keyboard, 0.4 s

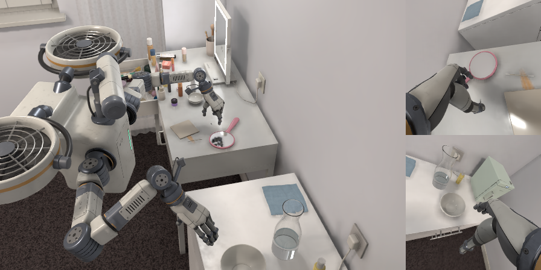R -28 1001 725, -1 100 0, 92 1 -40, 96, tips 15 -12 123, 21 106 124, 4 106 125, -13 107 122, -28 104 102. L 33 1192 1497, -8 99 8, -78 -11 61, 50, tips 15 -2 125, 15 -91 125, 6 -44 75, -10 -40 66, -21 -39 59. Camera 1258, -1 65 76, 100 1 0

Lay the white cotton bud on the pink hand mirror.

L> a21 f3 s24 k2 e11 l1 x24 thumb 1 -17 -18 index 2 17 -14
